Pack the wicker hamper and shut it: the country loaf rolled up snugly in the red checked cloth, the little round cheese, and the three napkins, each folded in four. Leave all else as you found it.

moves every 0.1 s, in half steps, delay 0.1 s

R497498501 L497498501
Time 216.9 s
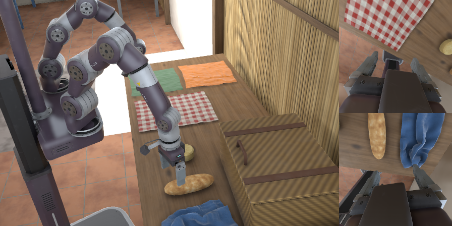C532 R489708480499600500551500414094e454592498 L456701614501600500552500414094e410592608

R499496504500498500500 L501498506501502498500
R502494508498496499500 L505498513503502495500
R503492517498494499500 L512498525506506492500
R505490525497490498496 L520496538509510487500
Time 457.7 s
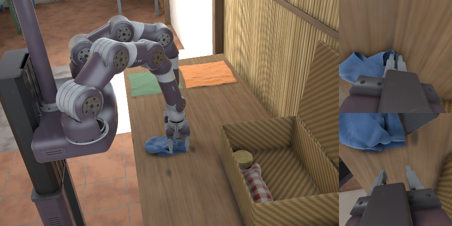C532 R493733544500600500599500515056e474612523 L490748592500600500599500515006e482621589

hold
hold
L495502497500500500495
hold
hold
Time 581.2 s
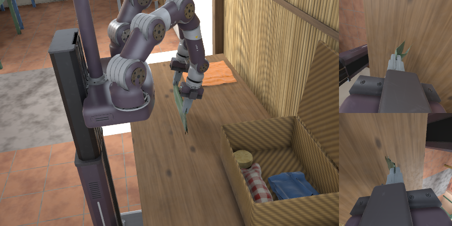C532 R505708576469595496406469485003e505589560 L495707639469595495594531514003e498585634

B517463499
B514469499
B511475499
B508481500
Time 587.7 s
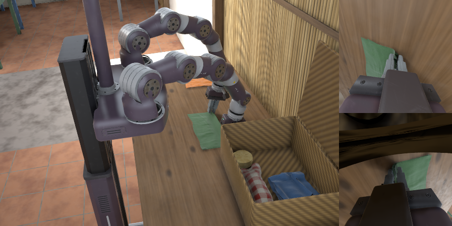C532 R547746571474597495405474483013e528637544 L536745634474597495595526517013e522628622

hold
hold
hold
R500496500501500498503 L498498499501500498503
R501496498 L501496498
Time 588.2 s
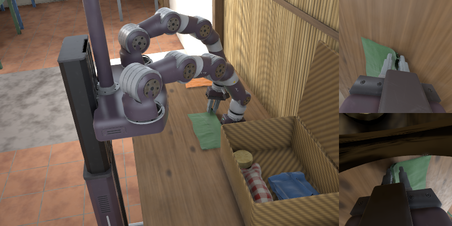C532 R547746571474597495405474484022e528637544 L536745634474596495595526517022e522628622

R506496499501500498500 L506496499501500498500
R513496499501500496500 L512496501501500496500
R519496501503500492500 L519496501501500491500
R523496502502500490500 L525496503502500490500
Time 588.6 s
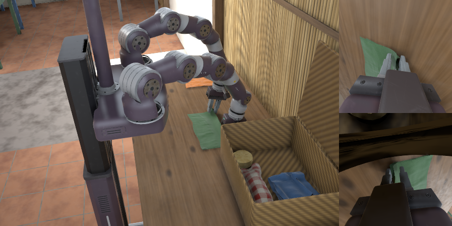C532 R549746571477597496404477483025e528637543 L538744635477597496596524517025e522627621

R525496503501500488503 L527494504502500490503
R527494504502500487500 L527494504502500487500
R520494502502500487500 L522494500502500487500
R514494500502500490500 L513494499502500490500
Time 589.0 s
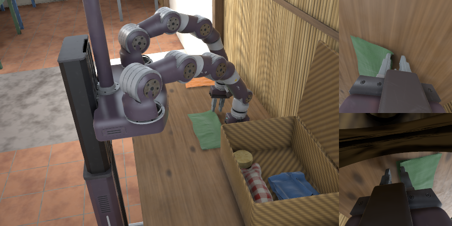C532 R555745572485599498403485483028e528635543 L544744636485599497597515517028e522626621

R508486498502500490505 L507486500502500490505
R504476498502500487500 L503476499502500487500
R497468498501500488505 L499466497501500488505
R497460498502500490500 L497460498502500490500
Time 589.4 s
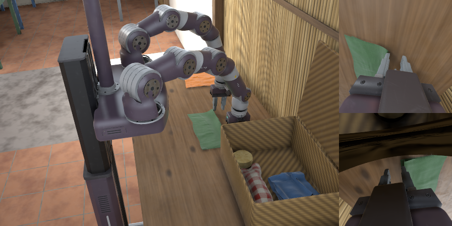C532 R557742573494600499402494483038e528628545 L546740636494600499598506517038e521619622

R498462496501500491500 L497462498501500491500
R498470496500500493500 L498470496502500494500
R497480498 L499480497501500496500
hold
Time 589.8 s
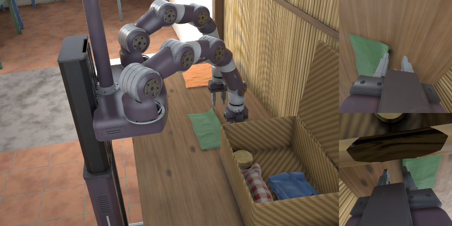C532 R556735572500600500401500483038e527619545 L545733636500600500599500517038e520612622

R498496499500500500503 L498498499500500500503
L498498499
hold
hold
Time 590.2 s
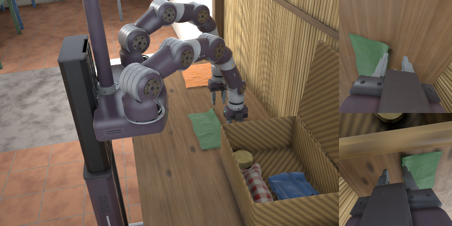C532 R556734573500600500401500483041e527619545 L545733636500600500598500517041e520612622

hold
R498498499500496500500 L496496502
R496498502500492500503 L494494505500500500503
R491496503500488500500 L489490512
R487494505500482500504 L485486519
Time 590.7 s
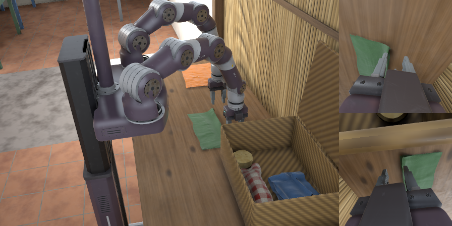C532 R556734573500600500403500478044e526619546 L544732638500600500599500517044e519611623

R483492507500476500500 L480482525
R480492511500472500505 L477480530500500500504
R479492512501468498500 L474480533
R479492512501466498504 L476478535
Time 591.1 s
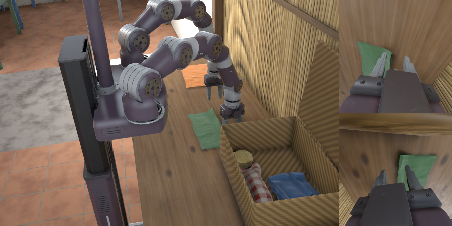C532 R552733576500600500409500458053e524617548 L540729644500600500599500517048e515608627

R476492513500464500500 L474476533
R475492515500464500505 L473476535500500500506
R477492516500466500500 L473478535
R477494516500466500504 L476478532
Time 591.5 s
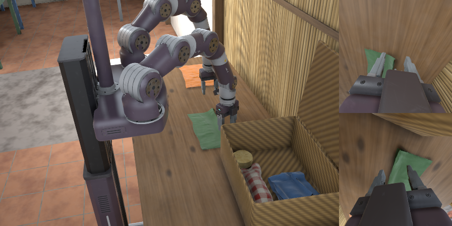C532 R547731579501600500424500435062e521615550 L534724652500600500598500517054e510604632

R478496514502468501500 L479478527
R481496514502472501504 L480480522502500501505
R481496516500472500500 L480482522
R479498520500470500504 L481482521500500500503
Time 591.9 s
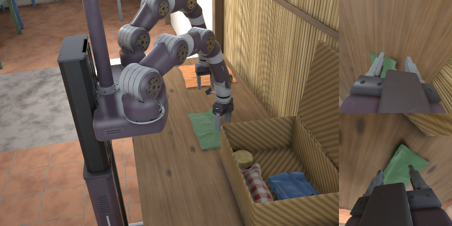C532 R543731583500600500441500420070e518615553 L530720658500600500599500517059e506601635

R476500520500468500500 L481480521
R477500523500466500505 L481480521500500500503
R477500523500464500500 L480480522
R476500525500462500504 L481478521502500501503
